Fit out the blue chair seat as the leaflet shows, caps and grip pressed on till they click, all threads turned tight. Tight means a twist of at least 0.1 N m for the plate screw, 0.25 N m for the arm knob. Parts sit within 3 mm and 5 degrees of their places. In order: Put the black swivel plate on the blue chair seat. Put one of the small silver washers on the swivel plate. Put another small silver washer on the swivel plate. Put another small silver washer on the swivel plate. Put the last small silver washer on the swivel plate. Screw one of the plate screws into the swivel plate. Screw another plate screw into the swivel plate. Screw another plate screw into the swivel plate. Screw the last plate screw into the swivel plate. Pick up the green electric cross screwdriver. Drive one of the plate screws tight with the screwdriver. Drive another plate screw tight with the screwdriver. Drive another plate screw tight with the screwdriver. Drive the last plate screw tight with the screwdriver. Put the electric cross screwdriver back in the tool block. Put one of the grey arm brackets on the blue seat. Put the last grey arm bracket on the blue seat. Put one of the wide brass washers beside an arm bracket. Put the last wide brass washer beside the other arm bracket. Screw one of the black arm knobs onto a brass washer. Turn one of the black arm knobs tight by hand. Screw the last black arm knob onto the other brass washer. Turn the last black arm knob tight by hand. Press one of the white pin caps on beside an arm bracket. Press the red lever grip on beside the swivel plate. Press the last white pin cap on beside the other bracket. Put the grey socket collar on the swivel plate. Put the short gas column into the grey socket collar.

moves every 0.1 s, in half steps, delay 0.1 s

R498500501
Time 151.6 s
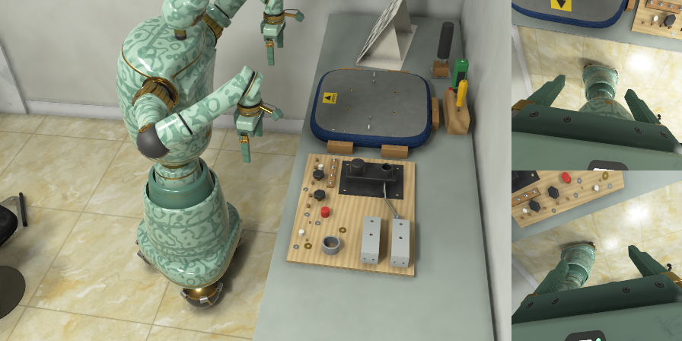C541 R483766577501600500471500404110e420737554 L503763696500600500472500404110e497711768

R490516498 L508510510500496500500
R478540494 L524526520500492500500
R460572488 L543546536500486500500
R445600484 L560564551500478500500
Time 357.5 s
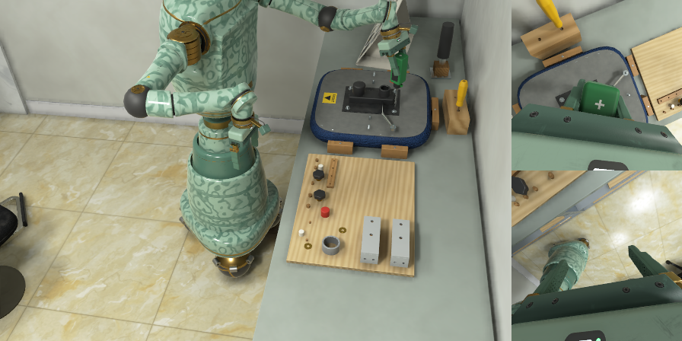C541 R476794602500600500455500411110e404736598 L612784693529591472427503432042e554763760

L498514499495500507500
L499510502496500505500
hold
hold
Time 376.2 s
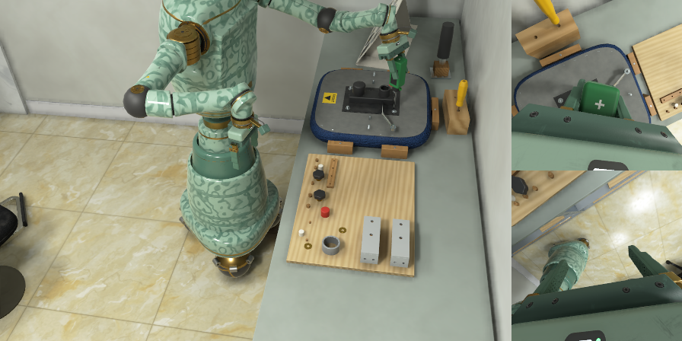C541 R476794602500600500455500411110e404736598 L611787693528592472425502433042e554765761

hold
L500510500501502503500
hold
hold
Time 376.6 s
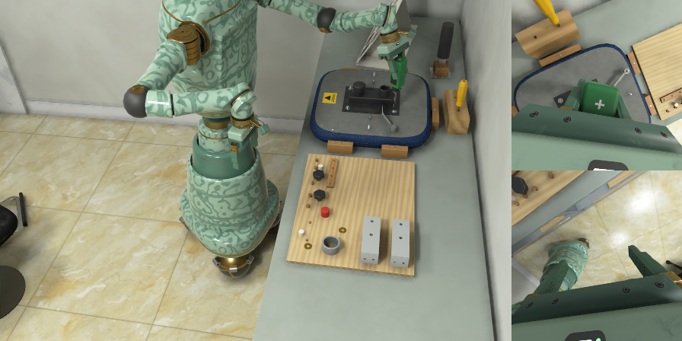C541 R476794602500600500455500411110e404736598 L611787693528592472425503434042e554765761

hold
L499512502500500500500
hold
L500510500
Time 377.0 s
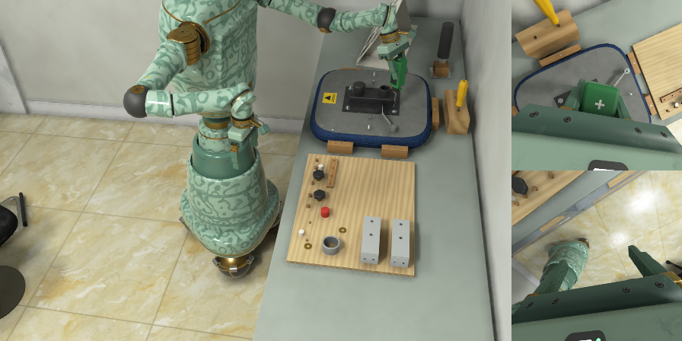C541 R476794602500600500455500411110e404736598 L611787693528592472425503434042e554765761

hold
hold
hold
L499506502
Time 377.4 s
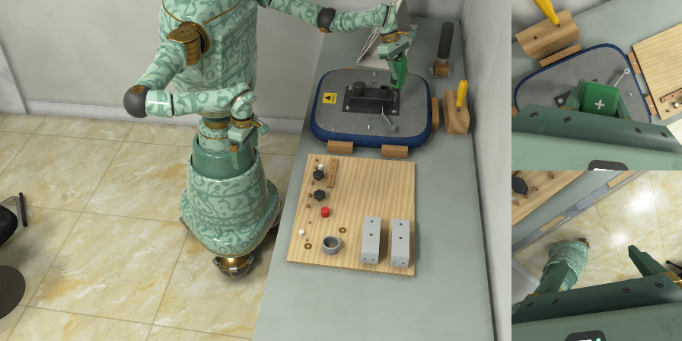C541 R476794602500600500455500411110e404736598 L611787693528592472425503434042e554765761

L500500500
L502492501
L500484500
L497478501
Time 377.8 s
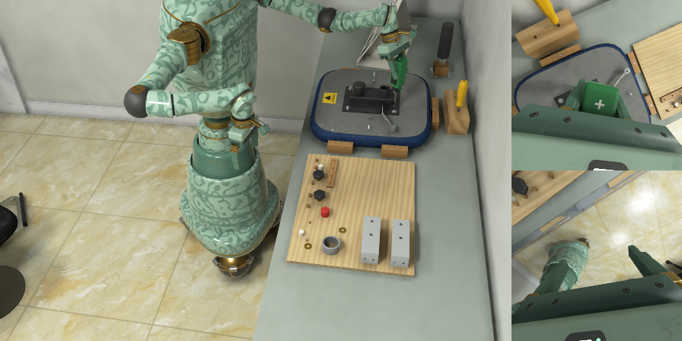C541 R476794602500600500455500411110e404736598 L612787693528592472425502434042e554764761

L497478501
L499484502
hold
hold
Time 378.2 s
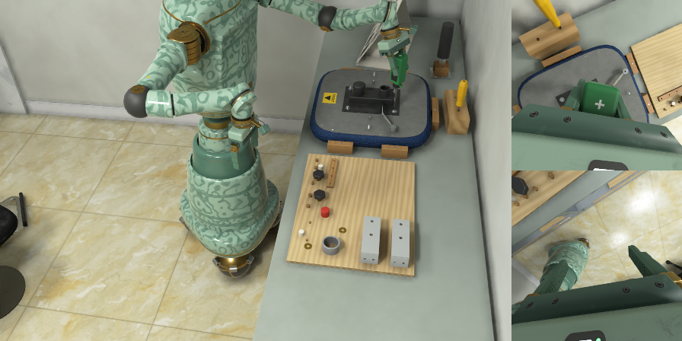C541 R476794602500600500455500411110e404736598 L611784693528592472425502434042e554763760

hold
L486480504
L468462506
L437462512498500499500
L407474516497500501500
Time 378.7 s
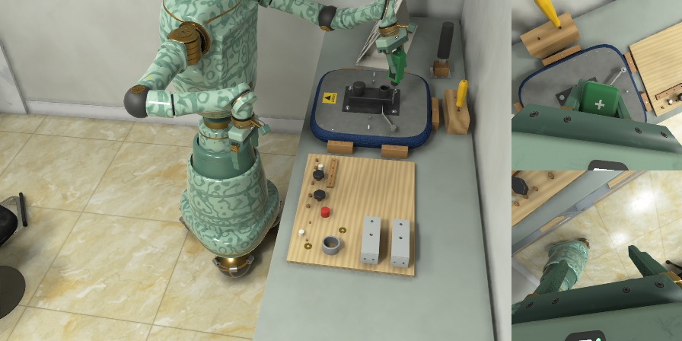C541 R476794602500600500455500411110e404736598 L607779694528592472425502434042e554764763

L389488521
L385496521497502503500
L385502521
L393508520
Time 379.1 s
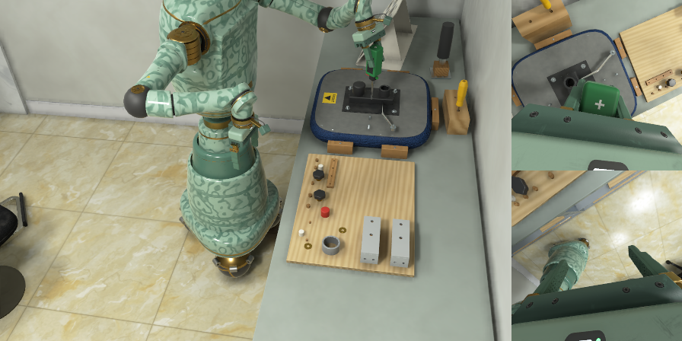C541 R476794602500600500455500411110e404736598 L587777698528591469425501434042e554769771

L421520515499500502500
L452528509
L477520505e490520505
Le494510500
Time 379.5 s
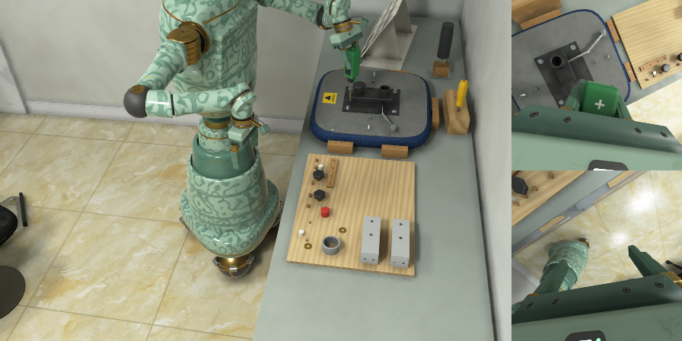C541 R476794602500600500455500411110e404736598 L571781701527591468425500434042e553771778

hold
hold
L497508501
L498518499
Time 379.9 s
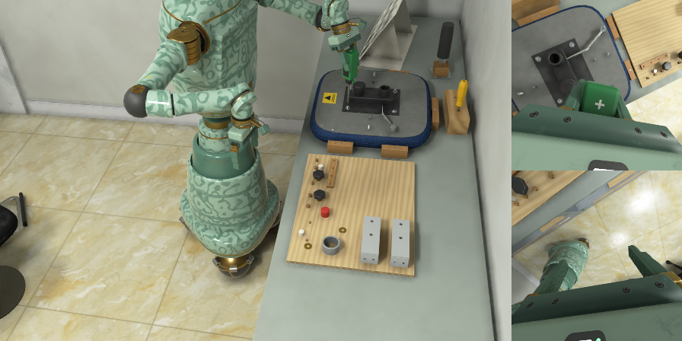C541 R476794602500600500455500411110e404736598 L570782701527591469425500434042e552772778

L498518499
L499512502
L499506502
hold
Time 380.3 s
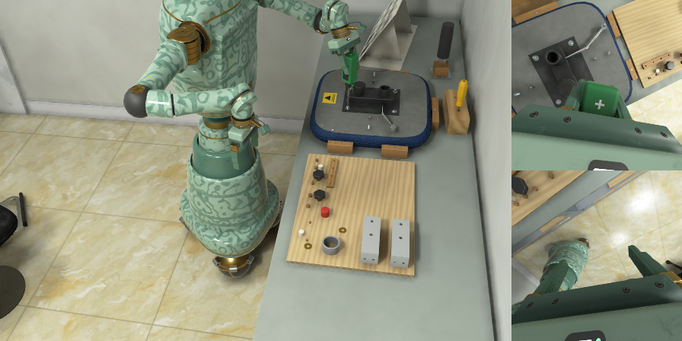C541 R476794602500600500455500411110e404736598 L570786701527591469425500434042e551775779

L498498499499500502500
hold
hold
hold
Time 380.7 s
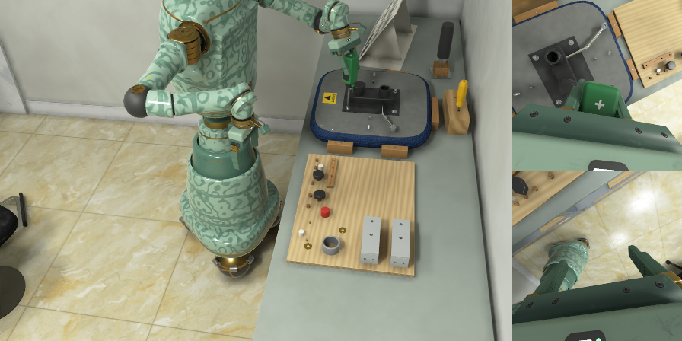C541 R476794602500600500455500411110e404736598 L570786701527591469425500434042e551775779

L498502499
L498506499
L497508501
hold
L498510499
hold
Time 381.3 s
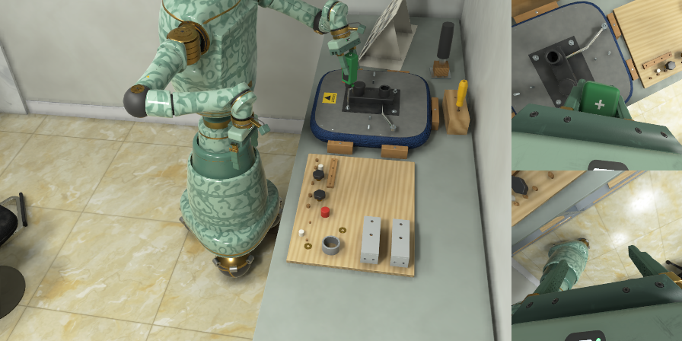C541 R476794602500600500455500411110e404736598 L570786701527591469425500434042e550776779

hold
L500508500
hold
L498508499
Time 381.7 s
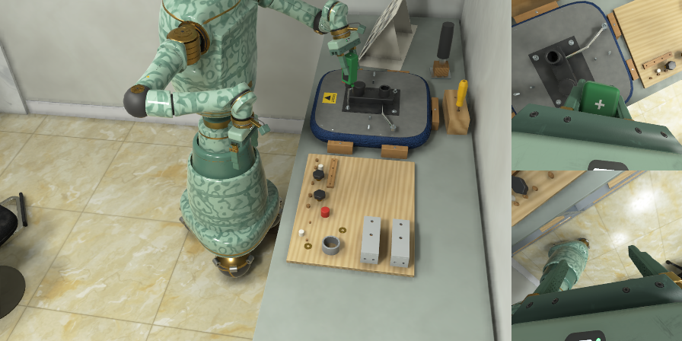C541 R476794602500600500455500411110e404736598 L570786701527591469425500434042e550776779

L498508499
hold
L498510499499502502500
hold
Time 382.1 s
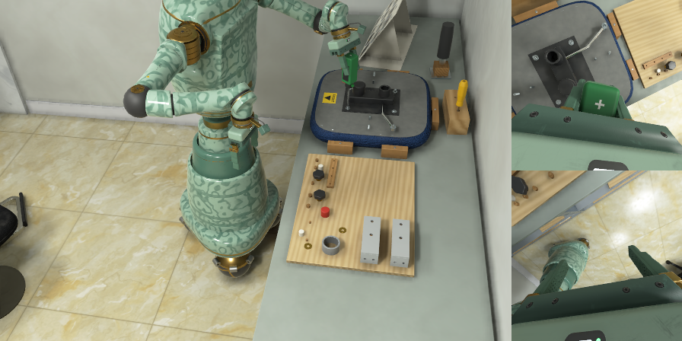C541 R476794602500600500455500411110e404736598 L570786701527591469425500434042e550776779

hold
hold
hold
hold
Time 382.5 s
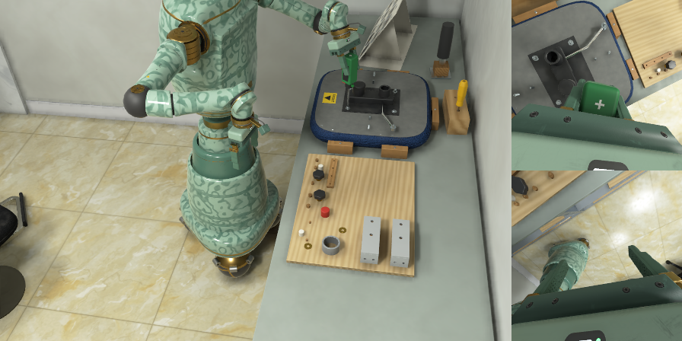C541 R476794602500600500455500411110e404736598 L570786701527591469424500435042e550776779

hold
hold
hold
hold
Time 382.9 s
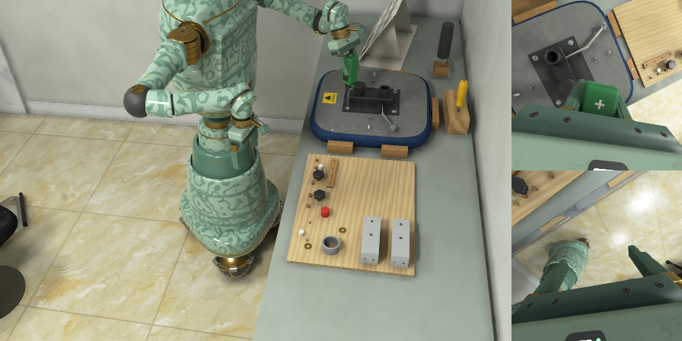C541 R476794602500600500455500411110e404736598 L570786701527591469424500435042e550776779

L498510499
hold
hold
hold
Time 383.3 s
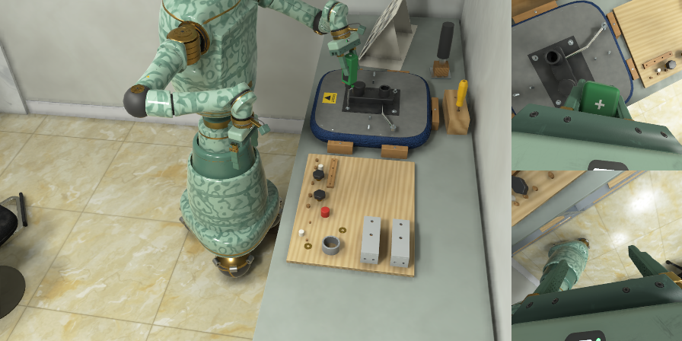C541 R476794602500600500455500411110e404736598 L570787701527591469424500435042e550776779

hold
hold
L500510500499502502500
hold
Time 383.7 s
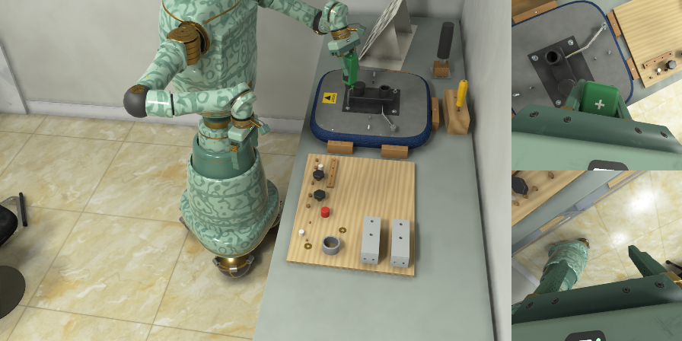C541 R476794602500600500455500411110e404736598 L570787701527591469424500435042e550776779

hold
L498510499500500500500
hold
hold
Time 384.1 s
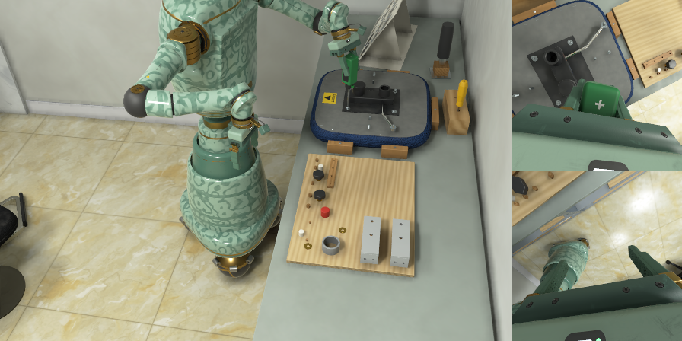C541 R476794602500600500455500411110e404736598 L570787701527591468424500435042e550777779

hold
hold
L500510500
hold
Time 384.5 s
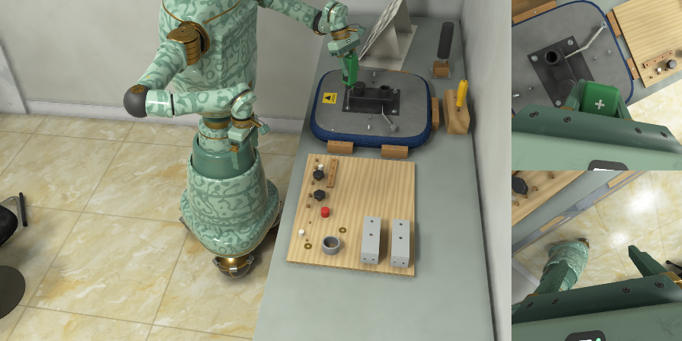C541 R476794602500600500455500411110e404736598 L569787701527591468424500435042e550777779

hold
hold
hold
hold
